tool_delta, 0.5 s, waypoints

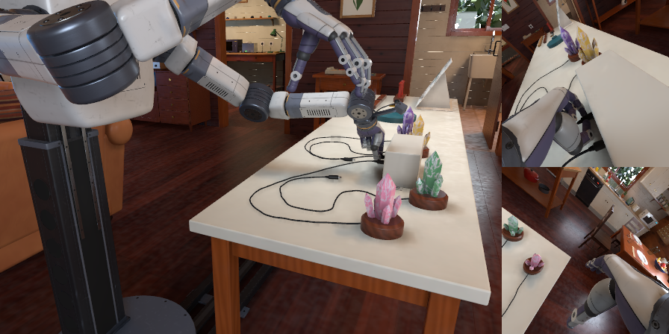R 123 77 625, 0 100 0, 90 0 -44, 96, tips 15 -12 123, 21 106 124, 4 106 125, -13 107 122, -28 104 102. L 398 365 1110, 16 98 -8, -45 1 -89, 1, tips 18 -34 106, 18 -56 108, 6 -45 63, -10 -43 56, -22 -42 51. Base. Camera 396, 0 33 94, 100 1 0

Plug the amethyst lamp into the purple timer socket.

R500500500 L507503500500500500499t501488494i502511494r500500500l500500500 B500500500
